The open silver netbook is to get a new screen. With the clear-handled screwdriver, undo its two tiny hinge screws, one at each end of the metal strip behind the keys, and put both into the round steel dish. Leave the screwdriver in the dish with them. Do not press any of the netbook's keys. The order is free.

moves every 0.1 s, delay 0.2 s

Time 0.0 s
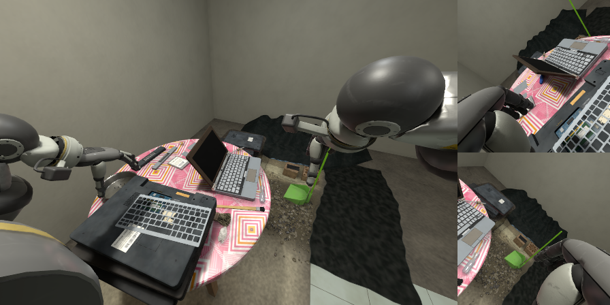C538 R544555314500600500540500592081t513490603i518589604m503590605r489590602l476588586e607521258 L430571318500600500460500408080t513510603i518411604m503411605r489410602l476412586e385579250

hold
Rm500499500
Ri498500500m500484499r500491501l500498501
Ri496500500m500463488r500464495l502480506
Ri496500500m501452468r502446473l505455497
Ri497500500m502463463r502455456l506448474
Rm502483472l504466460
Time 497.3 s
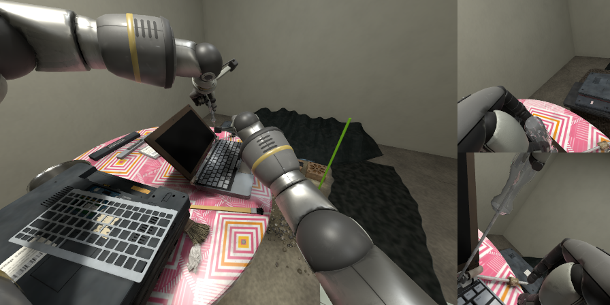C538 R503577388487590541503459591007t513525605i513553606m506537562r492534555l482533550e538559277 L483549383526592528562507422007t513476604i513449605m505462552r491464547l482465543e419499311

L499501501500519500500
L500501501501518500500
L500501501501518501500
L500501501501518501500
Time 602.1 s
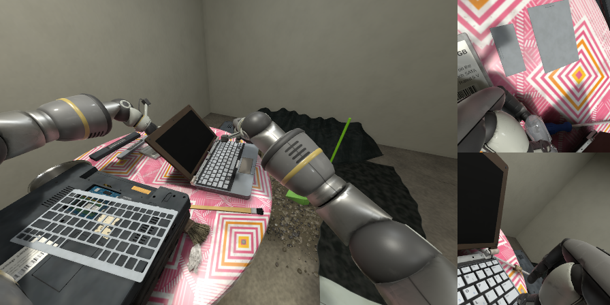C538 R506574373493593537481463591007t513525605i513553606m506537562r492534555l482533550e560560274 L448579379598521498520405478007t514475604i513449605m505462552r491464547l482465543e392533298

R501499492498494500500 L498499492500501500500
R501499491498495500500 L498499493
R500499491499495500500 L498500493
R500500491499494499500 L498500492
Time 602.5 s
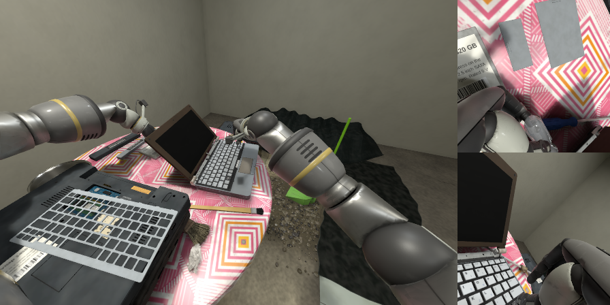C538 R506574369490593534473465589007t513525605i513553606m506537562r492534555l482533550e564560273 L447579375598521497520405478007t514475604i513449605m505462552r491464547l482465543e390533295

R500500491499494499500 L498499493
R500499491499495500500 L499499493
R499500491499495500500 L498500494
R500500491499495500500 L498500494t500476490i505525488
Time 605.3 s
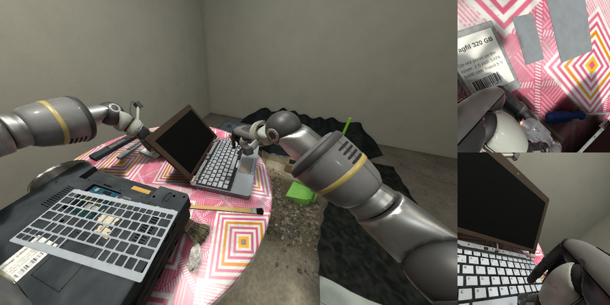C538 R506573354483596524446471579007t513525605i513553606m506537562r492534555l482533550e574560268 L445579371598521497520405478007t512476604i513449605m505462552r491464547l482465543e386531291

Lt503479493i504520492
Lt503479492i504520491
Lt503478492i504521491
L500500501500501500500
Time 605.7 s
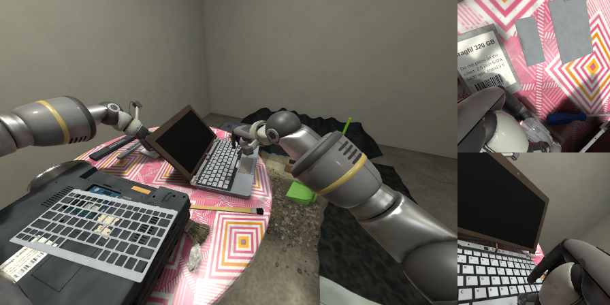C538 R506573354483596524446471579007t513525605i513553606m506537562r492534555l482533550e574560268 L444579371598521497520405478007t513476604i513449605m505462552r491464547l482465543e386531291

L502498510498506501500t502477491i504522490
L505496519497512503500
L508497523498515503500t502475490i504523489
L509498522499516502500t503475490i504524488
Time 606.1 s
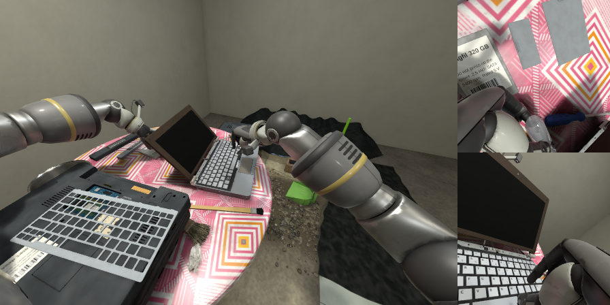C538 R506573354483596524446471579007t513525605i513553606m506537562r492534555l482533550e574560268 L445578375596523488520405478007t513475604i514449605m505462552r491464547l482465543e392532298

L509499519500515501500
L509499517500514501500
L508499515500511501500
L507499509501507501500
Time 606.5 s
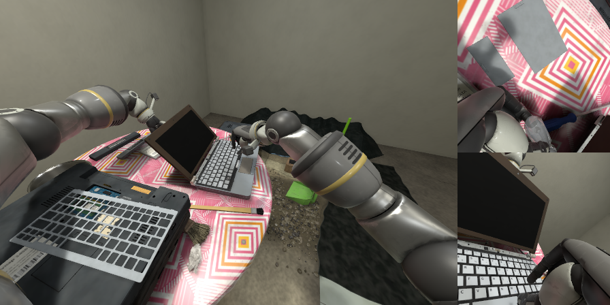C538 R506573354483596524446471579007t513525605i513553606m506537562r492534555l482533550e574560268 L449578383590525465516405475007t512475604i513450605m505462552r491464547l482465543e414534313

hold
L499500500500501500500
hold
hold
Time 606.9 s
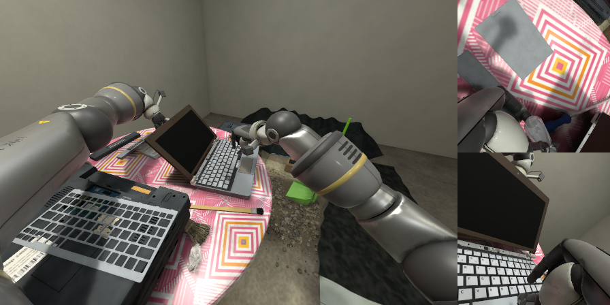C538 R506573354483596524446471579007t513525605i513553606m506537562r492534555l482533550e575560268 L450577385588526459515405473007t512475604i513450605m505462552r491464547l482465543e429535319

L499500500
hold
hold
L497501501500497500500
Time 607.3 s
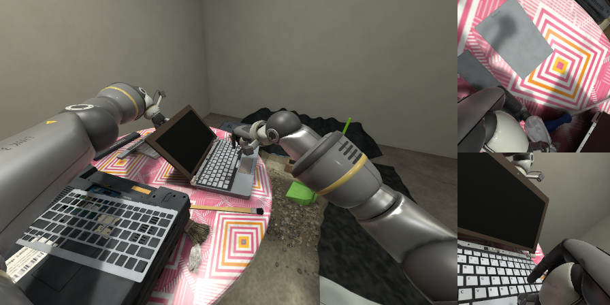C538 R506573354483596524446471579007t513525605i513553606m506537562r492534555l482533550e574560268 L450578385588526459515405473007t512475604i513450605m505462552r491464547l482465543e430535319

L494501497501493499500
L491500493501490498500t505475490i505523489
L491499492501489498500
L491500491501487498500
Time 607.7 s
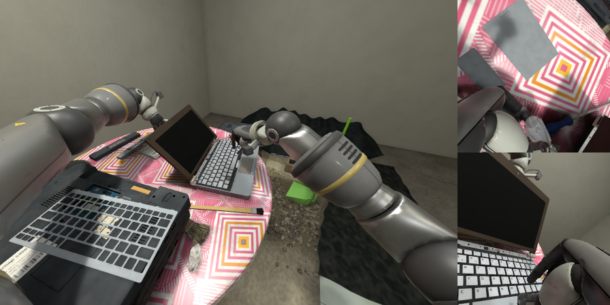C538 R506573354483596524446471579007t513525605i513553606m506537562r492534555l482533550e575560268 L448578384591525467516405474007t513475604i513450605m505462552r491464547l482465543e414534313

L488501488501484497500
L488500485501482498500
L492501484500482499500
L496501486500485499500
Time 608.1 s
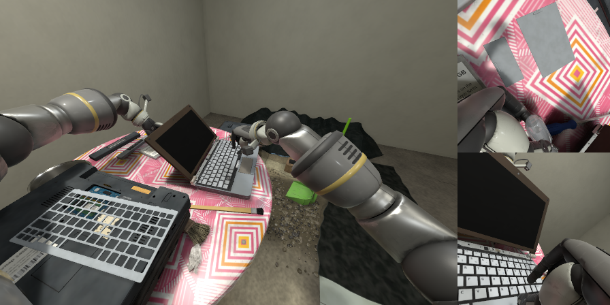C538 R506573354483596524446471579007t513525605i513553606m506537562r492534555l482533550e574560268 L444578380597522490520405476007t515475604i513450605m505462552r491464547l482465543e395533300

L498501488500488499500
L501501493t501475490
L503501498
L503501501500500500500
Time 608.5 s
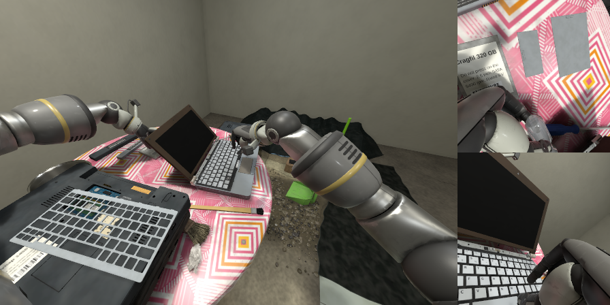C538 R506573354483596524446471579007t513525605i513553606m506537562r492534555l482533550e574560268 L443578375597521508522405480007t515476604i513450605m505462552r491464547l482465543e386531291

hold
hold
hold
L501501499
L501502498
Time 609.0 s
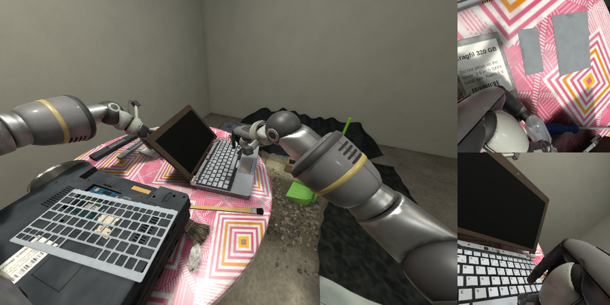C538 R506573354483596524446471579007t513525605i513553606m506537562r492534555l482533550e574560268 L444579375597521508522405480007t514475604i513450605m505462552r491464547l482465543e386531291

L501501498
L501501499
L501500499
hold
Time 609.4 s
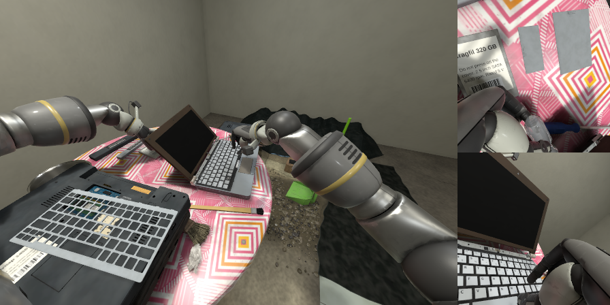C538 R506573354483596524446471579007t513525605i513553606m506537562r492534555l482533550e574560268 L444579375597521508522405480007t514475604i513450605m505462552r491464547l482465543e386531291

hold
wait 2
L501501499
hold
hold
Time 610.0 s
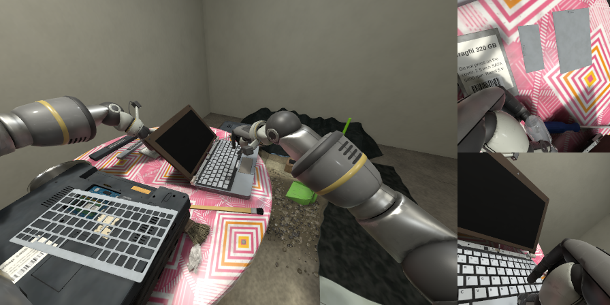C538 R506573354483596524446471579007t513525605i513553606m506537562r492534555l482533550e574560268 L445579374597521508522405480007t514475604i513450605m505462552r491464547l482465543e386531291

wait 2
L501500499
L502500499
L502500500t501475490
L502500500
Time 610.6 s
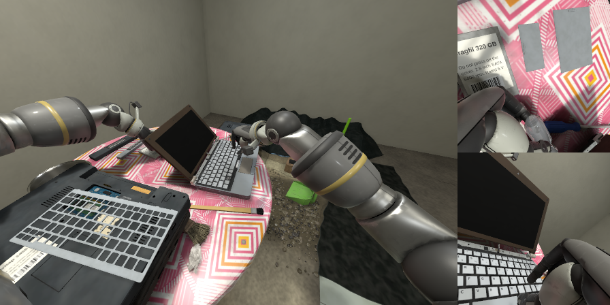C538 R506573354483596524446471579007t513525605i513553606m506537562r492534555l482533550e574560268 L445579374597521508522405480007t514475604i513450605m505462552r491464547l482465543e386531291

hold
hold
hold
hold
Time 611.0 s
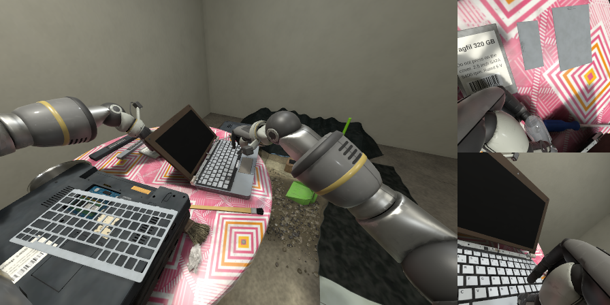C538 R506573354483596524446471579007t513525605i513553606m506537562r492534555l482533550e574560268 L446579374597521508522405480007t513475604i513450605m505462552r491464547l482465543e386531291

L500499503500501500500
L500499508500504501500
L503499517500510501500
L507500523500515500500
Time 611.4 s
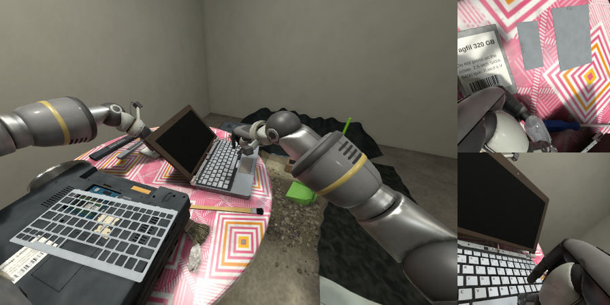C538 R506573354483596524446471579007t513525605i513553606m506537562r492534555l482533550e574560268 L445579375597521506522405480007t513475604i513450605m505462552r491464547l482465543e388531293

L510500521500514500500
L510500514500509500500
L507499506500505500500
L505500501
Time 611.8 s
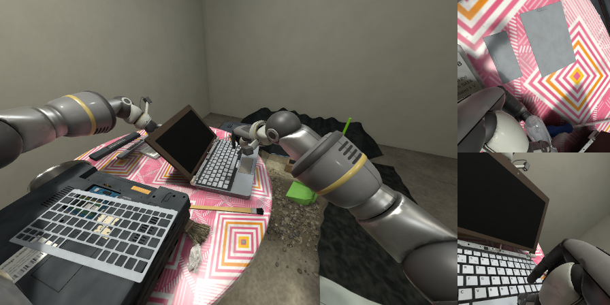C538 R506573354483596524446471579007t513525605i513553606m506537562r492534555l482533550e574560268 L448579383597522487518405476007t513475604i513450605m505462552r491464547l482465543e401533305

hold
L501501499
hold
L500500500
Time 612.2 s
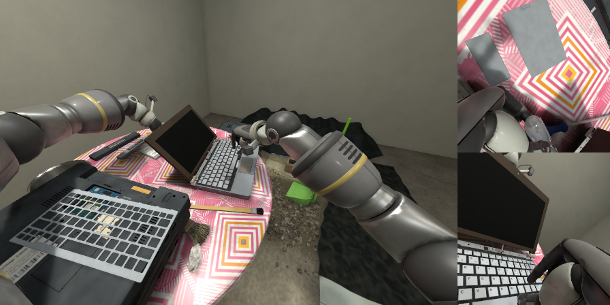C538 R506573354483596524446471579007t513525605i513553606m506537562r492534555l482533550e574560268 L450579384596522485518405475007t513475604i513450605m505462552r491464547l482465543e402534306

hold
L500499499
L500499498
L499499497
L499500496
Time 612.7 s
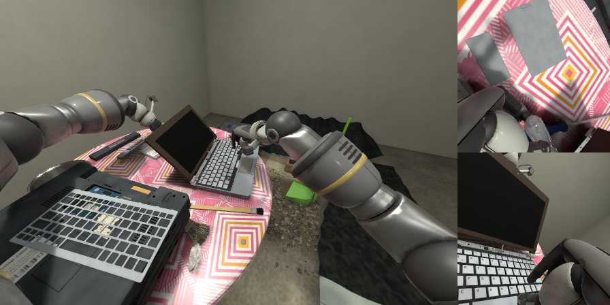C538 R506573354483596524446471579007t513525605i513553606m506537562r492534555l482533550e574560268 L450579383596522485518405476007t513475604i513450605m505462552r491464547l482465543e402533306

L498500496
L498500496
L499500495
L499500495
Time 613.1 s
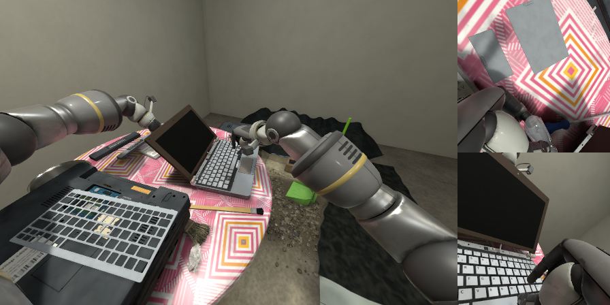C538 R506573354483596524446471579007t513525605i513553606m506537562r492534555l482533550e574560268 L450579382596522485518405475007t513475604i513450605m505462552r491464547l482465543e400533304

L499500496
L499500496
hold
hold
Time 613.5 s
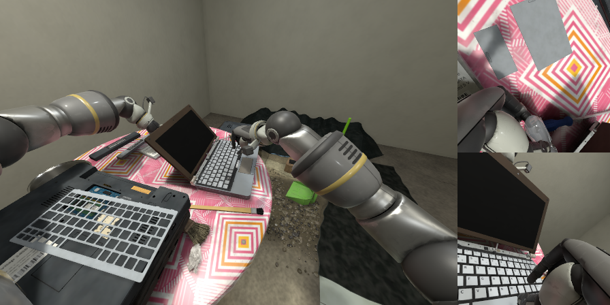C538 R506573354483596524446471579007t513525605i513553606m506537562r492534555l482533550e574560268 L449579380596522485518405476007t513475604i513450605m505462552r491464547l482465543e397533302

hold
hold
hold
L500500498e498503498
L499500496e496503497
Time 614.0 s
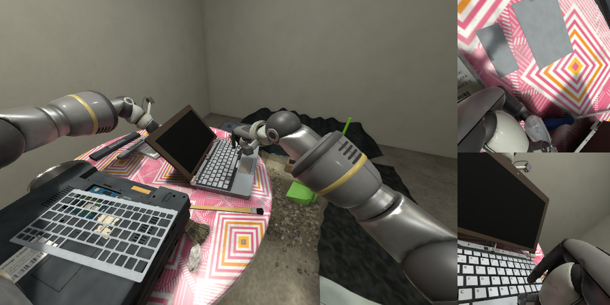C538 R506573354483596524446471579007t513525605i513553606m506537562r492534555l482533550e574560268 L449579379596522485518405476007t513475604i513450605m505462552r491464547l482465543e397533302

L498500495
L498499494
L498500493
L498500493
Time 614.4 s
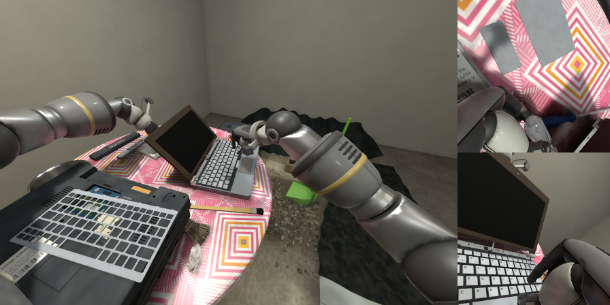C538 R506573354483596524446471579007t513525605i513553606m506537562r492534555l482533550e574560268 L449579377596522485518405475007t513475604i513450605m505462552r491464547l482465543e395533300

L498500493
L499500494
L499500494
L499500494
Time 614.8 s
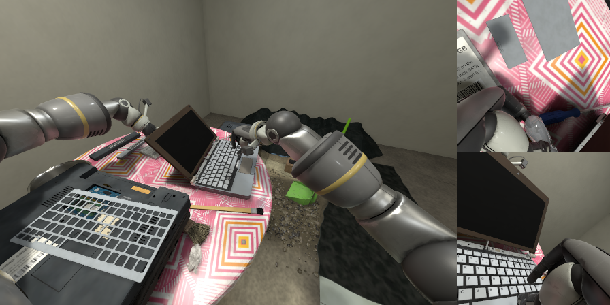C538 R506573354483596524446471579007t513525605i513553606m506537562r492534555l482533550e574560268 L448579374596522485518405475007t513475604i513450605m505462552r491464547l482465543e392533298

L498500496
L499500497
L499500497
hold
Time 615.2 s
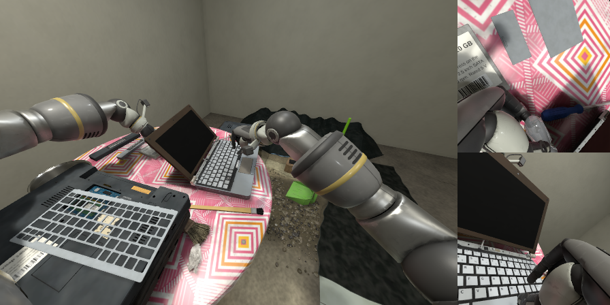C538 R506573354483596524446471579007t513525605i513553606m506537562r492534555l482533550e574560268 L448579372596522485518405475007t513475604i513450605m505462552r491464547l482465543e391532296

hold
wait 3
L500499501
L498498503
L493497506
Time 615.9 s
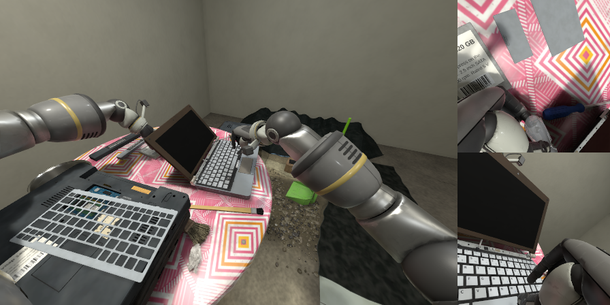C538 R506573354483596524446471579007t513525605i513553606m506537562r492534555l482533550e574560268 L447579372596522485518405476007t513475604i513450605m505462552r491464547l482465543e391532296

L486497508
L478495510
L471491509500499501500
L467480499502494506500
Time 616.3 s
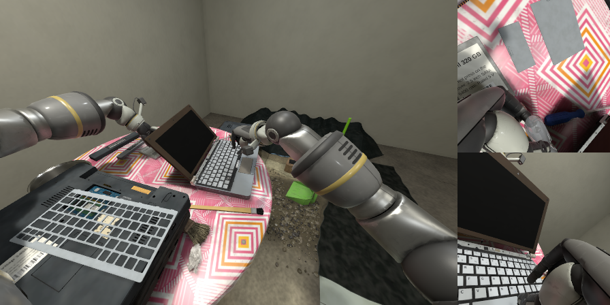C538 R506573354483596524446471579007t513525605i513553606m506537562r492534555l482533550e574560268 L441577375596522485518405475007t513475604i513450605m505462552r491464547l482465543e392532298

L466469487505490511500
L467464481506488513500
R500500500 L469466481505488513500
L471467481505488513500
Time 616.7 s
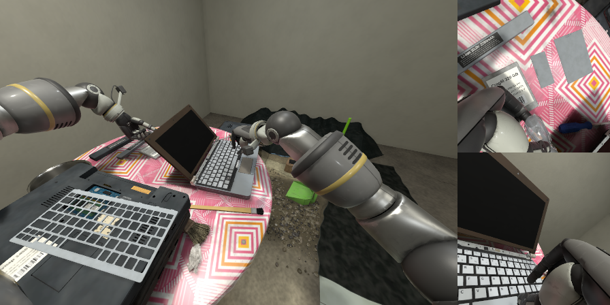C538 R506573354483596524446471579007t513525605i513553606m506537562r492534555l482533550e574560268 L426566372593536499534410473007t513475604i513450605m505462552r491464547l482465543e382527287

L475468480505489513500t501475489
L483475483507496512500
L490483489508505512500
L494487492508509513500
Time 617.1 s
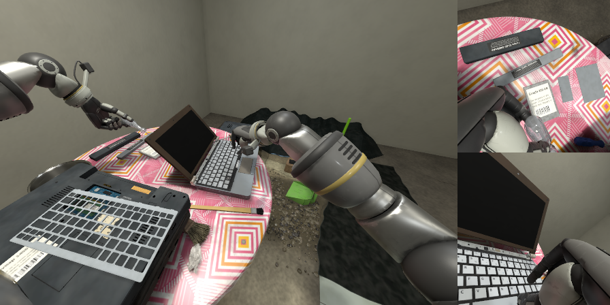C538 R506573354483596524446471579007t513525605i513553606m506537562r492534555l482533550e574560268 L415553364584552516555421472007t512475604i513449605m505462552r491464547l482465543e375526274

L496488492508510513500
L496489491508511513500
L496490491509511513500
Re500500500 L497489492509511512500e496497491
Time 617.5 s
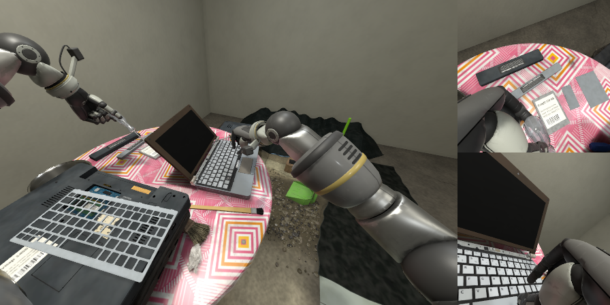C538 R506573354483596524446471579007t513525605i513553606m506537562r492534555l482533550e574560268 L413548360573567511564438454007t510475604i513449605m505462552r491464547l482465543e373526270

L498489491508511512500t505475490
L499491491508510513500
L499491491509510513500
L498492491509510513500
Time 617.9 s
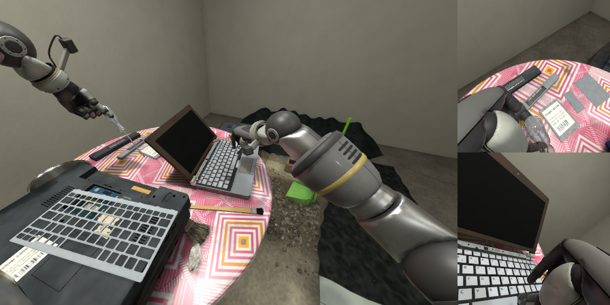C538 R506573354483596524446471579007t513525605i513553606m506537562r492534555l482533550e574560268 L411544356561579510565458437007t511475604i513449605m505462552r491464547l482465543e372526266

L497492491509511512500
L497493491508511512500
L496494492508510513500
L495495493509510513500
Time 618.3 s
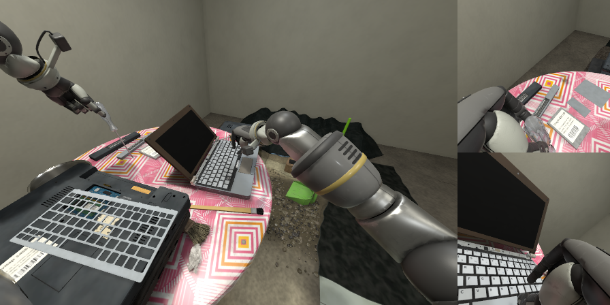C538 R506573354483596524446471579007t513525605i513553606m506537562r492534555l482533550e574560268 L410541352546588512559480422007t511475604i513449605m505462552r491464547l482465543e370527261

L494496493508511512500
L492496493506512512500
L492497494504513512500
L491498495502513511500
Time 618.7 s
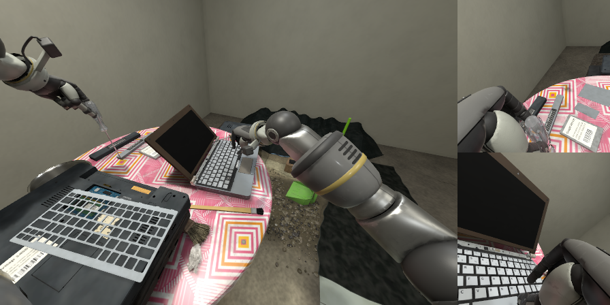C538 R506573354483596524446471579007t513525605i513553606m506537562r492534555l482533550e574560268 L406539349530594516547500412007t511475604i513449605m505462552r491464547l482465543e369528255

L489499495500514511500t506475490
L488500495499515512500e499498494
L487501496499515512500e499497494
L486502497499514511500e499498494
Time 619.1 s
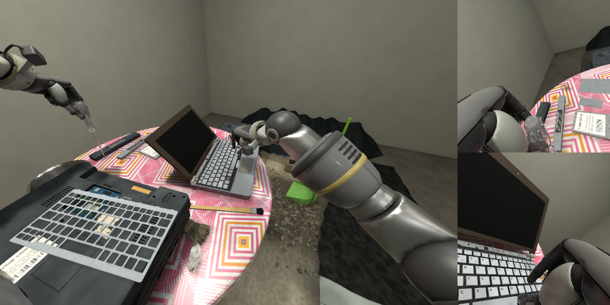C538 R506573354483596524446471579007t513525605i513553606m506537562r492534555l482533550e574560268 L401539346516598512526507404007t513475604i513449605m505462552r491464547l482465543e368528252

L486503497499514511500
L485504497499515512500
L485504498499515512500t501475490
L485504498499514511500
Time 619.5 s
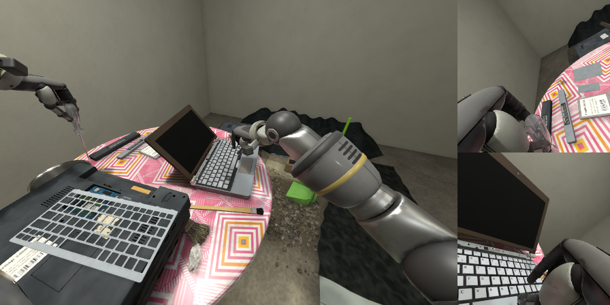C538 R506573354483596524446471579007t513525605i513553606m506537562r492534555l482533550e574560268 L394540345501600508502508400007t515475604i513449605m505462552r491464547l482465543e368528249

L485505497499514511500
L486505496499515512500
L486505496500515512500
L487506497500515511500
